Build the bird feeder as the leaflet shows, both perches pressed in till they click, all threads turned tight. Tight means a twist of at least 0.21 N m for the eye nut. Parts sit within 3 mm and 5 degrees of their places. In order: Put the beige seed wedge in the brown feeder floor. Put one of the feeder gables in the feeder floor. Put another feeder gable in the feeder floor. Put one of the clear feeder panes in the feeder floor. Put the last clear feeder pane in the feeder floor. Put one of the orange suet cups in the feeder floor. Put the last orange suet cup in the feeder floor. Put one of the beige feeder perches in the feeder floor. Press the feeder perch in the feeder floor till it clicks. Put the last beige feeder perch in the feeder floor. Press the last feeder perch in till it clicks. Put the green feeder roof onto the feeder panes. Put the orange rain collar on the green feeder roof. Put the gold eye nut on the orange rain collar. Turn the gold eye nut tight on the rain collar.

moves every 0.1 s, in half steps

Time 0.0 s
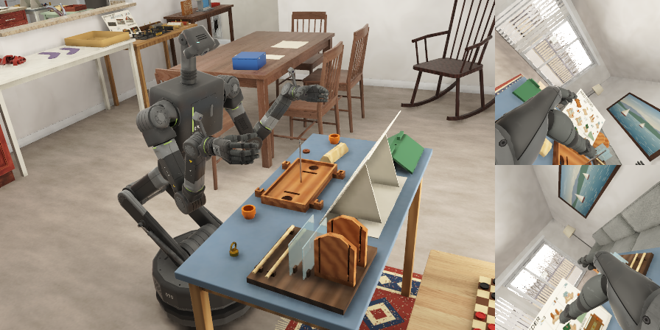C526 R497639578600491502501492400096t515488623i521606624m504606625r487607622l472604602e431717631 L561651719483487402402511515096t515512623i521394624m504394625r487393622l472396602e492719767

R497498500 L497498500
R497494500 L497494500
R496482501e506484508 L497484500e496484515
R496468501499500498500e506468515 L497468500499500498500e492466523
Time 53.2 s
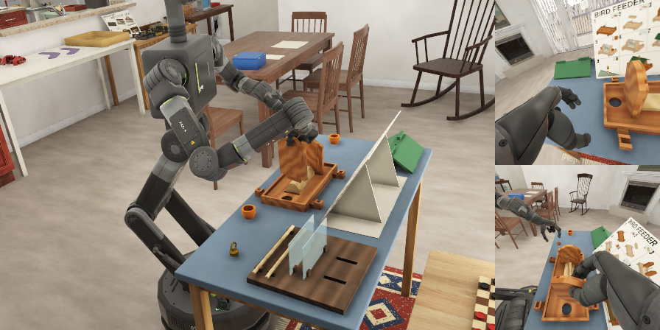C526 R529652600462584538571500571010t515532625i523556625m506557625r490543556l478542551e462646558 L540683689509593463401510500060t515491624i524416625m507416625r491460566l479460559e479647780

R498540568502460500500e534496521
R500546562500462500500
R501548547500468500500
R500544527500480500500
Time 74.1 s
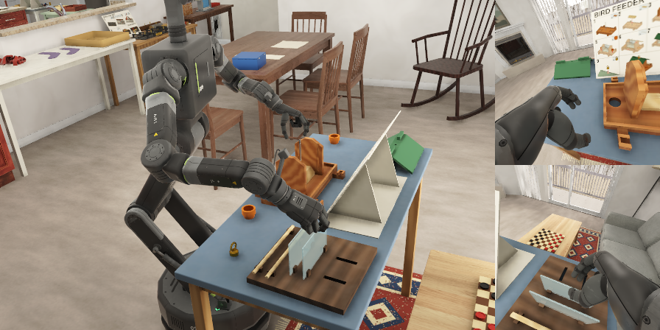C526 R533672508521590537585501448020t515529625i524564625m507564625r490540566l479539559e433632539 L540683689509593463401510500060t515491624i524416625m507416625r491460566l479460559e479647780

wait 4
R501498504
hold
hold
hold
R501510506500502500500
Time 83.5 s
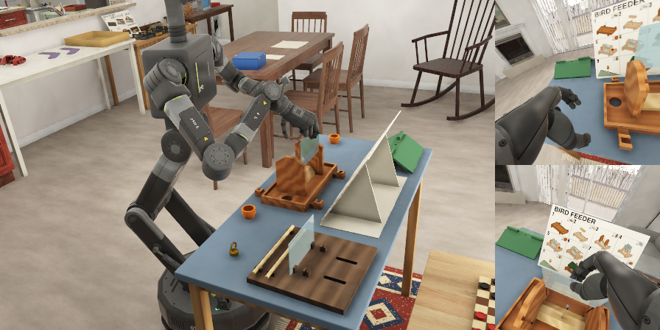C526 R546657624523591533587497451000t516541625i524554625m507554625r490543556l478542551e468649565 L540683689509593463400510500060t515491624i524416625m507416625r491460566l479460559e479647780

R500532498
R498546499
R498550499
R498552499501500498500e474514496
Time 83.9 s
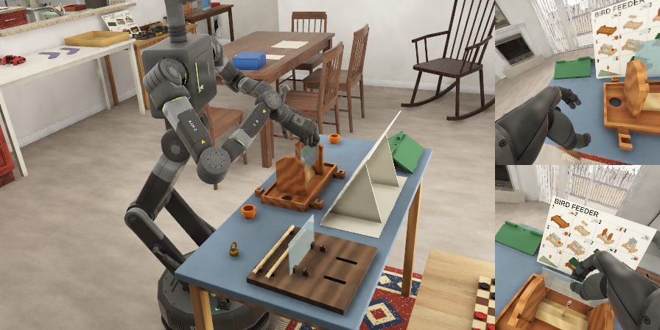C526 R546666624523591533587497451000t516541625i524554625m507554625r490543556l478542551e465652565 L540683689509593463400510500060t515491624i524416625m507416625r491460566l479460559e479647780

R500554498
R500552498
R500550498
R498538499
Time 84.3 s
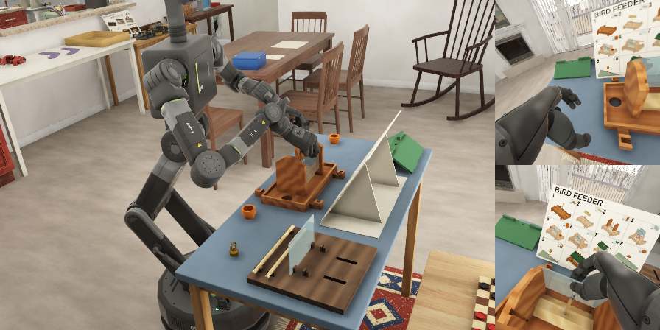C526 R546676624523591534587496451000t516541625i524554625m507554625r490543556l478542551e460655565 L540683689509593463401510500060t515491624i524416625m507416625r491460566l479460559e479647780

R498526499
R500510498
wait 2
Rt501515494i498493497m498492496
R500498498t500505498i499498499m499497499
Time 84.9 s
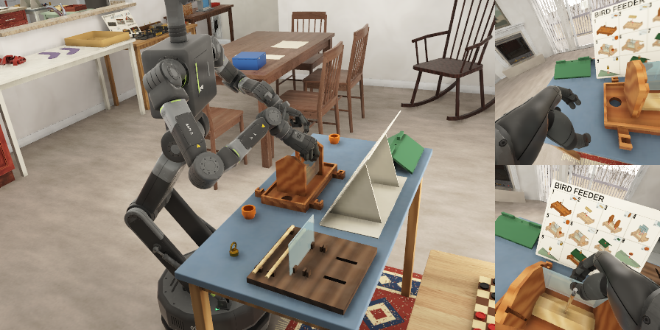C526 R546679624523591534587496451000t516541625i524554625m507554625r490543556l478542551e458656566 L540683689509593463401510500060t515491624i524416625m507416625r491460566l479460559e479647780

Rt500499500i500501500m500501500
Rt500499500
Rt500499500i500502500m501502500
Rt500498500i500502500m501502500
Rt500494500i500506500m500506500r500499501l500499501
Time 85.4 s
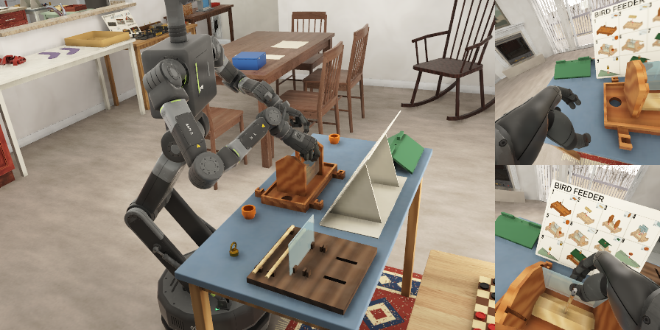C526 R546679624523591534587496451004t516538625i524557625m508557626r490543556l478542551e458656566 L540683689509593463401510500060t515491624i524416625m507416625r491460566l479460559e479647780

Rt500493499i500506500r500498504l500500503
Ri500503500r500499503l501498505
Rt500498500m499502500r500499507l500499503
R498490499i499500500r500499505
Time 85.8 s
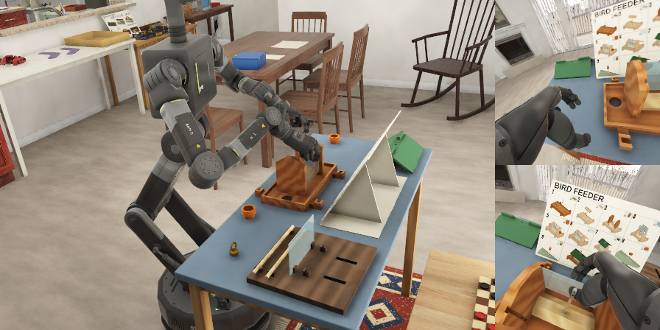C526 R546679624523591534587496451014t516532624i524561625m507562626r490541562l478540556e458656566 L540683689509593463401510500060t515491624i524416625m507416625r491460566l479460559e479647780

R497476495r500499505l501499503
R497464478r500500502
R499462453497500503500t499500500r500500502
R502466423495500503500l500500502e490460451
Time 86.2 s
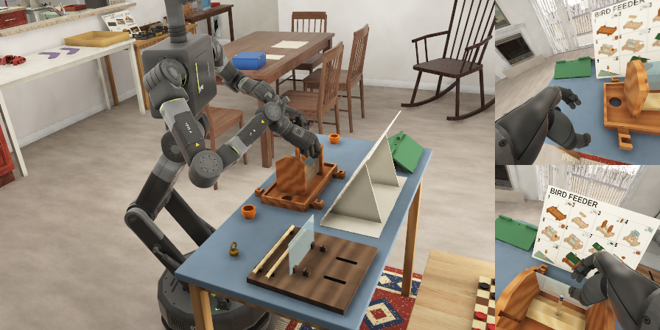C526 R546672618523592533587496451014t515532625i523561625m506562626r490540566l479539558e458653563 L540683689509592463401510500060t515491624i524416625m507416625r491460566l479460559e479647780

R504474403493500506500
R503480392491500506500
R502484388492500508500
R502486388491500506500
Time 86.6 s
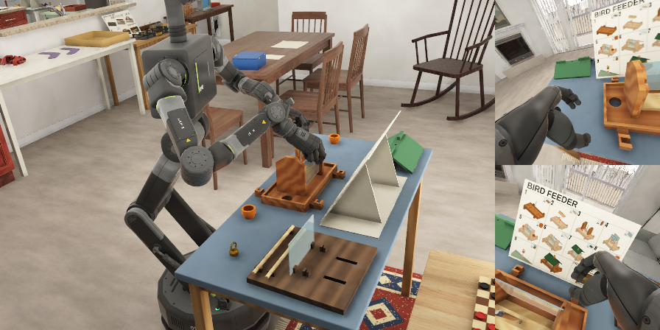C526 R546669597518594528587498451014t515532625i523561625m506562626r490540566l479539560e454645552 L540683689509593463401510500060t515491624i524416625m507416625r491460566l479460559e479647780

R500488389489502507500
R498490389489502507500e469454458
R496490390492502508500
R499490393491502506500
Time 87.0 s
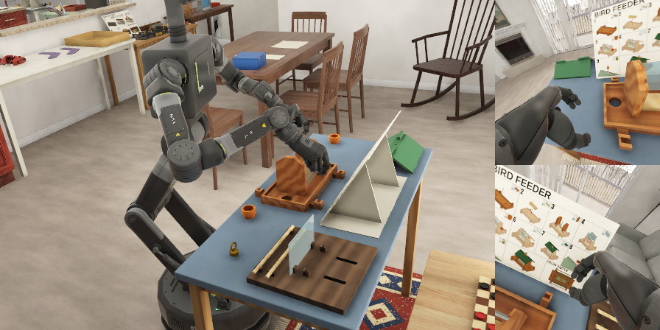C526 R545667575514597522587499450014t515532625i523561625m506562626r490540566l479539560e448636544 L540683689509593463401510500060t515491624i524416625m507416625r491460566l479460559e479647780

R503488399493500506500
R504488415495500503500
R502490438497500503500
R502494465
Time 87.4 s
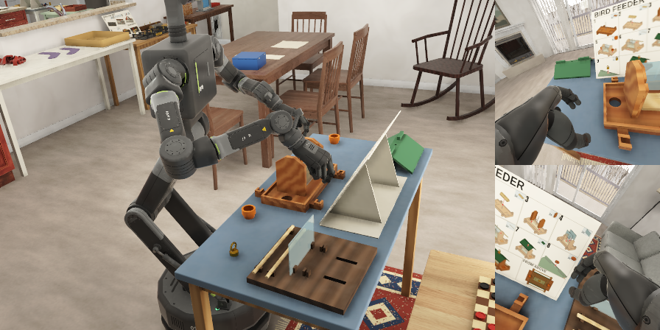C526 R546665560511598518587499450014t515532625i523561625m506562626r490540566l479539560e444631540 L540683689509593463401510500060t515491624i524416625m507416625r491460566l479460559e479647780

R501494485
hold
R500498500
hold
B499501500
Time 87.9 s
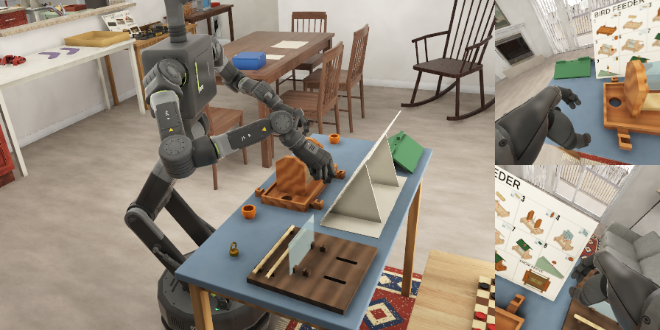C526 R546665559512598518587499450014t515532625i523561625m506562626r490540566l479539560e444630539 L540683689509593463401510500060t515491624i524416625m507416625r491460566l479460559e479647780

B494506500
R499498502 B483516500
B472527501
B464535501
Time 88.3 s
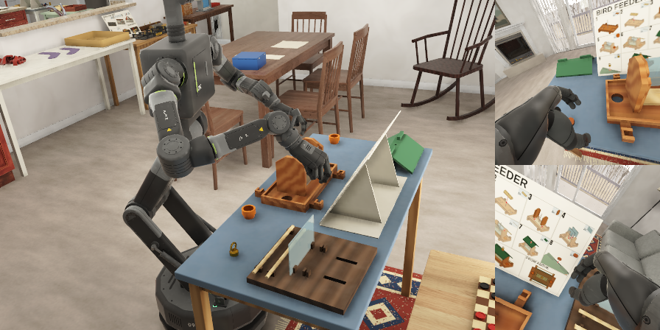C526 R542666565511598519587500450014t515532625i523561625m506562626r490540566l479539560e439630547 L536684695509593464400510500060t515491624i524416625m507416625r491460566l479460559e474646787

B461538501
B463536501
B471528501
B481518501
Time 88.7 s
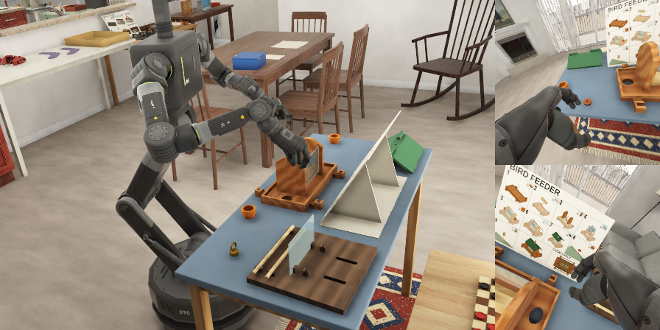C526 R530664586512598518587498450014t515532625i523561625m506562626r490540566l479539560e429630565 L523683716510592463401510500060t515491624i524416625m507416625r491460566l479460559e463647805

hold
hold
hold
hold
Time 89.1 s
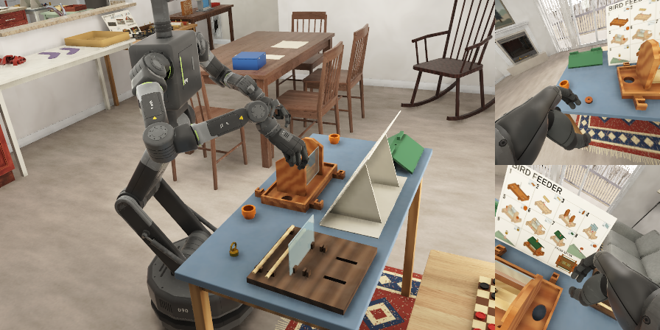C526 R530666586511598518587499450014t515532625i523561625m506562626r490540566l479539560e428630567 L523683716509593463400510500060t515491624i524416625m507416625r491460566l479460559e462647807

hold
hold
hold
hold
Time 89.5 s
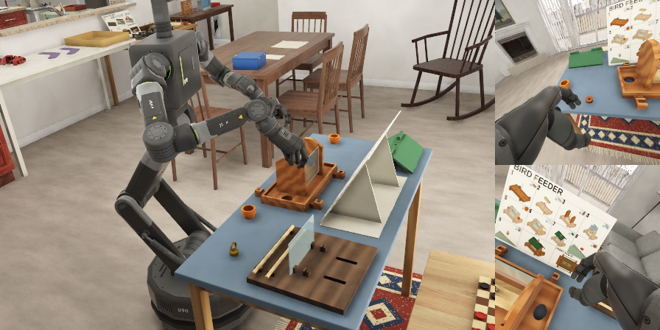C526 R529665587512598518587499450014t515532625i523561625m506562626r490540566l479539560e428630567 L523683717509592463401510500060t515491624i524416625m507416625r491460566l479460559e462647807

hold
R500496482t500497500i500503501m500502500
R499494459498500500500i500503501
R497494427497500503500i500502500
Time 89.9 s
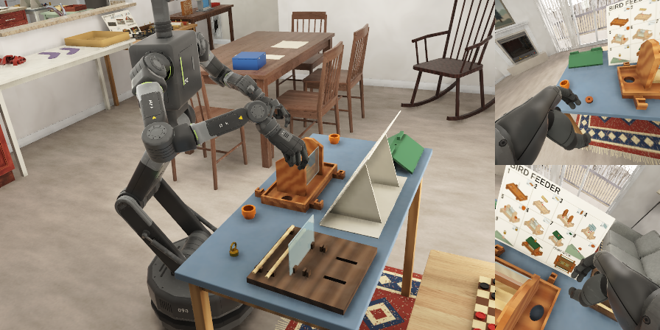C526 R529665583511598518587499450018t515530625i523564626m506563626r490540566l479539560e427629566 L523683717509593463400510500060t515491624i524416625m507416625r491460566l479460559e462647807

R496498404493502506500
R497502388493502506500
R498506384491502506500
R500508383489502507500
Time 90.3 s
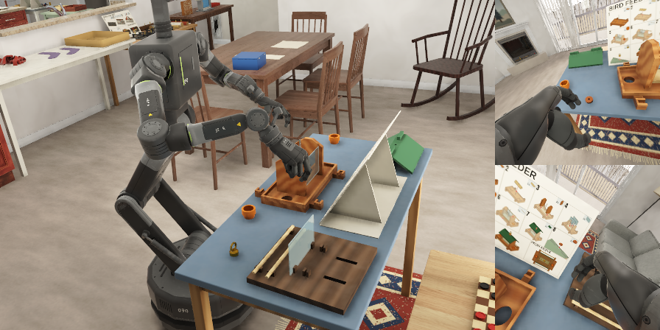C526 R528666562507599513586500450020t515529625i523564625m506564626r490540566l479539560e425626564 L523683717509593463401510500060t515491624i524416625m507416625r491460566l479460559e462647807

R502508385489502507500
R504510384489502507500
R506508384487502507500
R507512388487502507500
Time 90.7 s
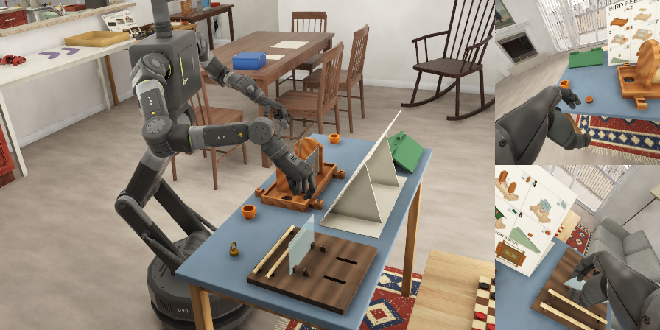C526 R529668539503600506586501449020t515529625i523564625m506564626r490540566l479539560e430624565 L523683717509593463401510500060t515491624i524416625m507416625r491460566l479460559e462647807

R508514400489502507500
R508518426493502504500
R504518456494500501500
R501512479496500501500
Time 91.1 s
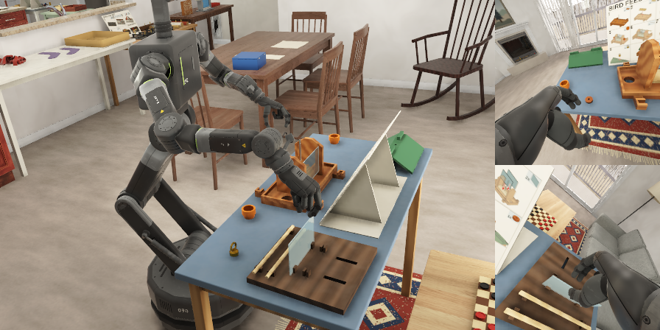C526 R530671523499600502585502448020t515529625i523564625m506564626r490540566l479539560e439623568 L523683717509593463401510500060t515491624i524416625m507416625r491460566l479460559e462647807

hold
hold
hold
hold
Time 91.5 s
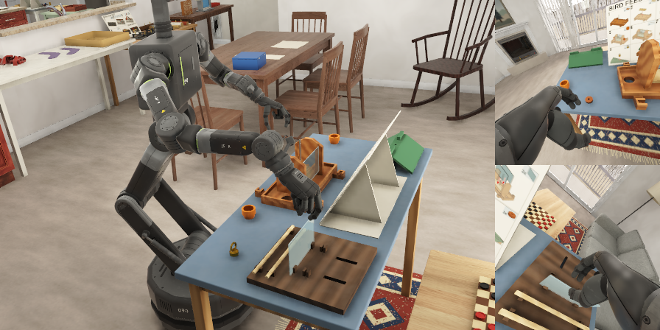C526 R530672522499600501585502448020t515529625i523564625m506564626r490540566l479539560e439623568 L523683717509593463400510500060t515491624i524416625m507416625r491460566l479460559e462647807

hold
hold
R501496504
R501496506
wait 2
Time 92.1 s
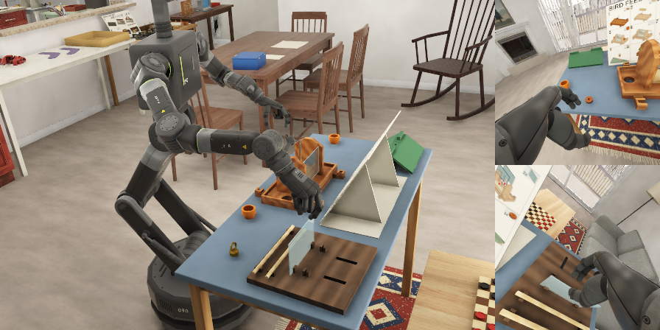C526 R530672522499600501585501448020t515529625i523564625m506564626r490540566l479539560e439623568 L523683717509593463400510500060t515491624i524416625m507416625r491460566l479460559e462647807

hold
R496512501500500498500
R494526501498500499500
R494540501
R499540502t500504500i500497500m500496500
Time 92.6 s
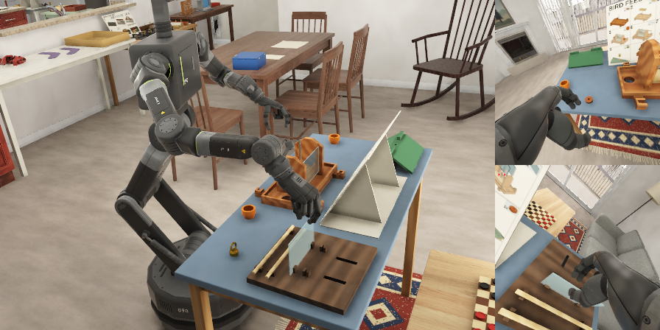C526 R529676522499600500585500448020t515529625i523564625m506564626r490540566l479539560e438625568 L523683717509593463401510500060t515491624i524416625m507416625r491460566l479460559e462647807

R499536502500500498500t500506500i500495500m500494500
R499524502t500506500m500494500
R499512502t500506500i500495500m500494499
Rt500505500i500495500m500494500
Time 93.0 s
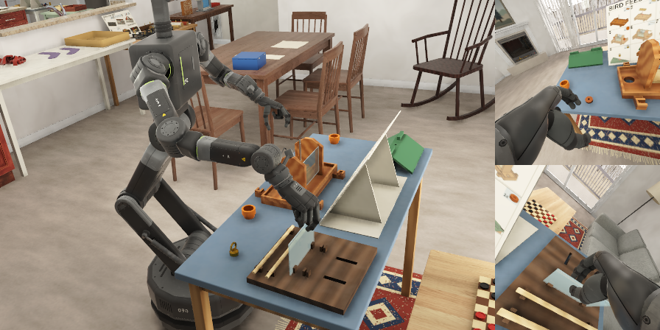C526 R529682522500600500585500448007t515536625i523559625m506557626r490540566l479539560e438628569 L523683717509593463400510500060t515491624i524416625m507416625r491460566l479460559e462647807

R500498502t500505500i500495500m500494500
Rt500505500i500494500m500495500
Rt500502499i500497500m500498499
Rt501509496i499497498m499495497r500500499l500500499
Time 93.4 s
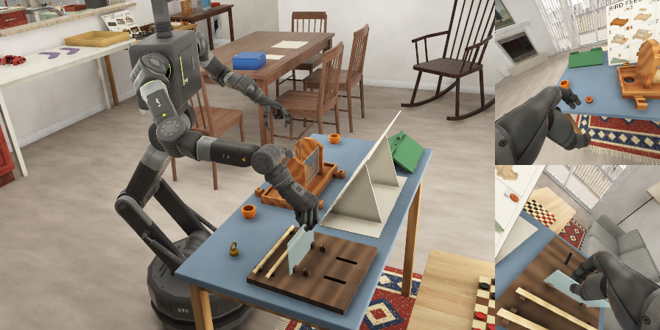C526 R529682522500600500585500448000t515538625i524554626m507553627r490540566l479539560e439628569 L523683717509593463401510500060t515491624i524416625m507416625r491460566l479460559e462647807

Rt502517493i498495497m499492495r500500497l501500497
Rt503522491i498493496m499490494
Rt503520492r500500497l501501497
Rr500500497l501501497
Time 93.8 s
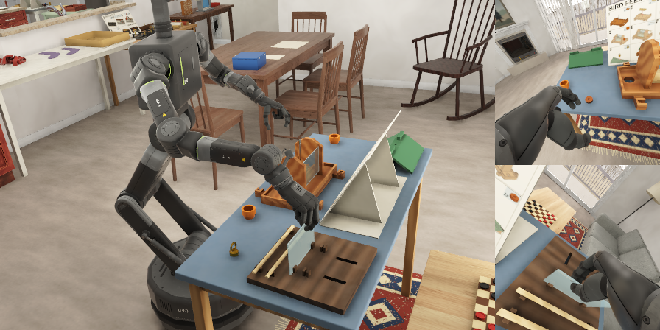C526 R529682522500600500585500448000t515540624i523553625m507553625r490540563l479540556e439628569 L523683717509593463400510500060t515491624i524416625m507416625r491460566l479460559e462647807

Rt502519492
R499490502r500500497l500500498
R499476502e496486491
R502462508r500501497l500500498
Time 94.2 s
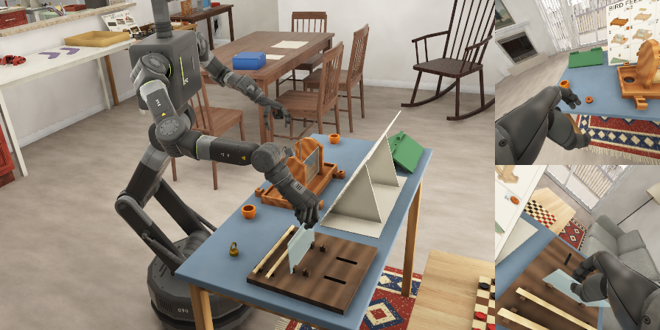C526 R529680522500600500585500448000t515540624i523553625m507553625r490540560l479540554e438627569 L523683717509593463400510500060t515491624i524416625m507416625r491460566l479460559e462647807

R505454519
R505452548
R506454579r500501498l500501499
R501454602
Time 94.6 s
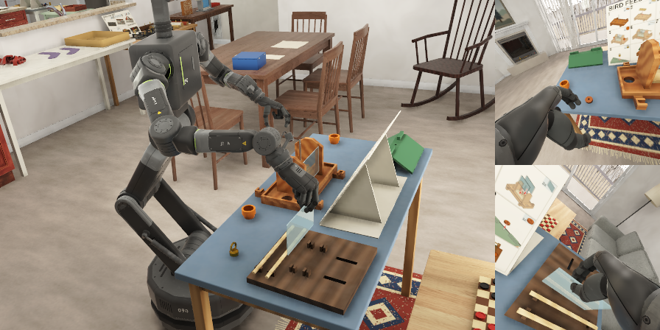C526 R531671533501600500585499448000t515541624i523554625m507553625r490541557l479541552e434625567 L523683717509593463400510500060t515491624i524416625m507416625r491460566l479460559e462647807

R497452610
R490448607t502518493r499501499l500501499
R486444606500498502500
R483440605
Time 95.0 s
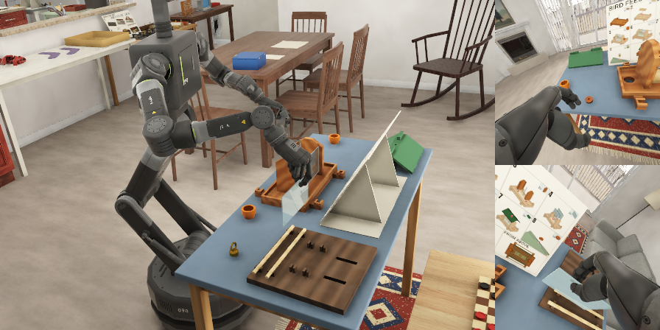C526 R529662554500600499586499448000t515540624i523554625m507553625r490542556l478542551e429624565 L523683717509593463400510500060t515491624i524416625m507416625r491460566l479460559e462647807

R485438604
R485438604e510488498
R488440606
R488442607502498501500
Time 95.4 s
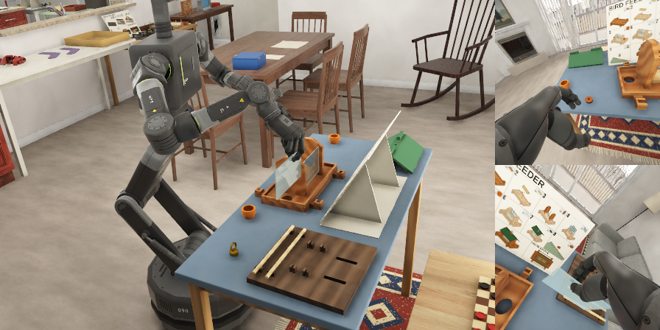C526 R526652571500600499586499448000t515540624i523554625m507553625r490542556l478542551e431622564 L523683717509593463400510500060t515491624i524416625m507416625r491460566l479460559e462647807

R490444609
R494448608
R497452612500498500500
R502456615
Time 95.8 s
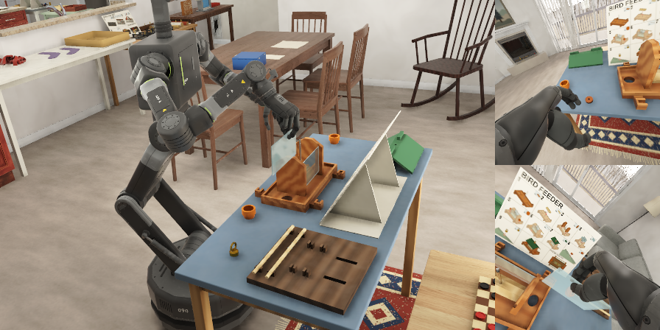C526 R525641596501600500586499449000t515540624i523554625m507553625r490542556l478542551e440623568 L523683717509593463401510500060t515491624i524416625m507416625r491460566l479460559e462647807

R504462614
R508470615500498502500e583494547
R513478616e580474543
R517490617e577456540
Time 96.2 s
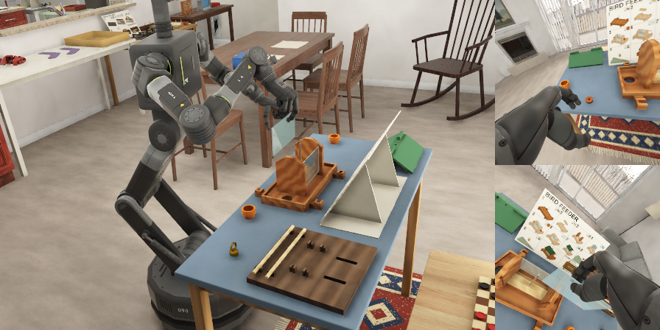C526 R527636618500600500587500450000t515540624i523554625m507553625r490542556l478542551e456622576 L523683717509593463401510500060t515491624i524416625m507416625r491460566l479460559e462647807

R520502614e574448542
R522522606e563456541
R523540591e552482546
R519552563e531510536
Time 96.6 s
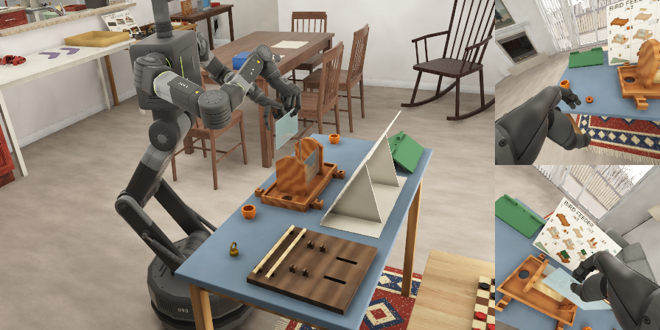C526 R532641638500600500587500450000t515540624i523554625m507553625r490542556l478542551e469614585 L523683717509593463400510500060t515491624i524416625m507416625r491460566l479460559e462647807

R510550533
R502538510t501518493m498489494r500501499
hold
hold
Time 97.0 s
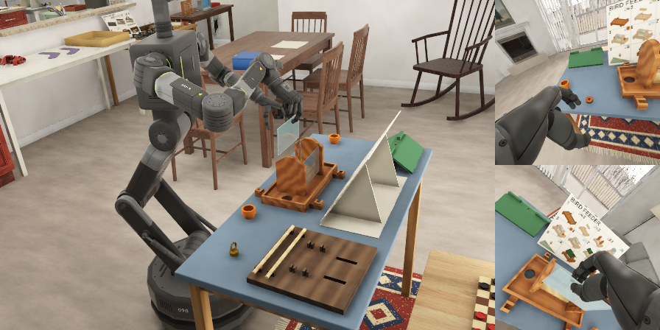C526 R533647641500600500587500450000t515540624i523554625m506553625r490543556l478542551e470617588 L523683717509593463400510500060t515491624i524416625m507416625r491460566l479460559e462647807

hold
hold
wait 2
R497498497
R497500495
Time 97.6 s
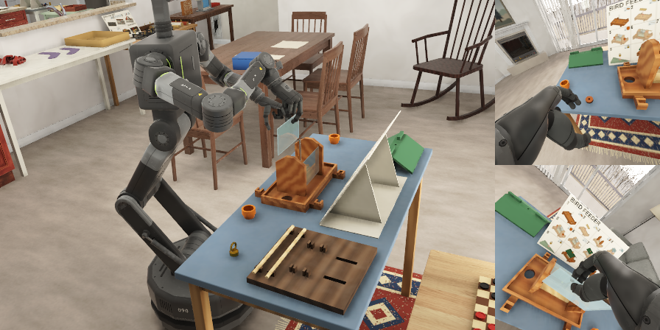C526 R533647641500600500587500450000t514540624i523554625m505553625r490543556l478542551e470617588 L523683717509593463400510500060t515491624i524416625m507416625r491460566l479460559e462647807

hold
hold
hold
R500498500498496499500
R500500502493492497500
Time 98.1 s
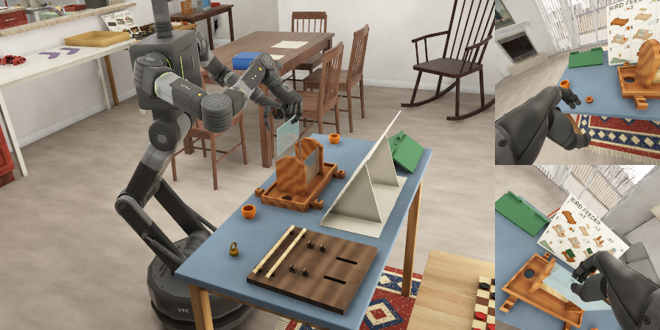C526 R533648640500600499587500451000t514540624i523554625m505553625r490543556l478542551e470617587 L523683717509593463400510500060t515491624i524416625m507416625r491460566l479460559e462647807

R499504502493490496500
R499506502493492496500
R498504500497494497500
hold
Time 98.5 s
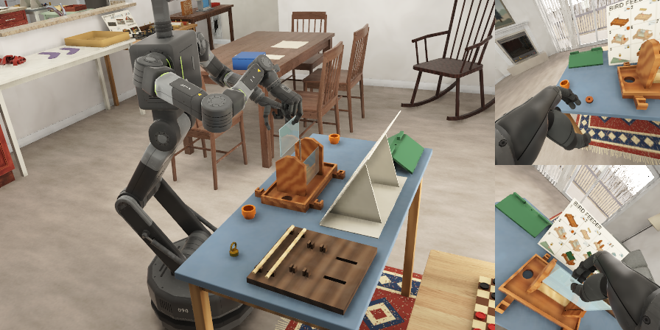C526 R533649641503600495590495456000t514540624i523554625m505553625r490543556l478542551e470617587 L523683717509593463400510500060t515491624i524416625m507416625r491460566l479460559e462647807

R498498499500500500500
hold
hold
R499498496
hold
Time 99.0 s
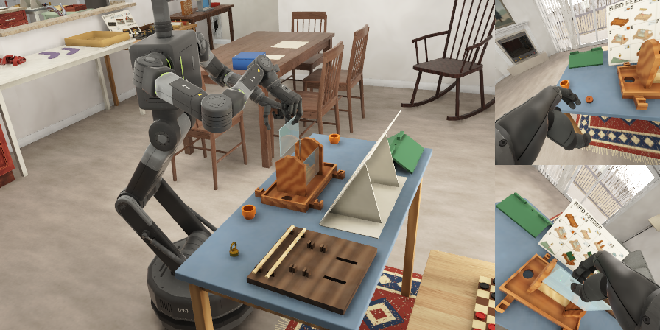C526 R533649641503600495590495456000t514540624i523554625m505553625r490543556l478542551e470617587 L523683717509593463400510500060t515491624i524416625m507416625r491460566l479460559e462647807

hold
hold
R498500499
hold
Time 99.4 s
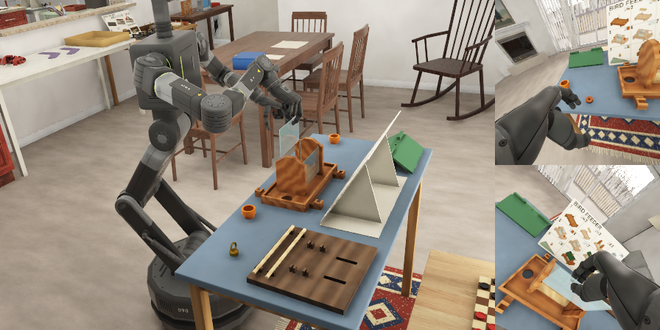C526 R533649640503600495590495456000t514540624i523554625m505553625r490543556l478542551e469618587 L523683717509593463400510500060t515491624i524416625m507416625r491460566l479460559e462647807

hold
R498502500t500518493
R498508500498502500500
R498510500
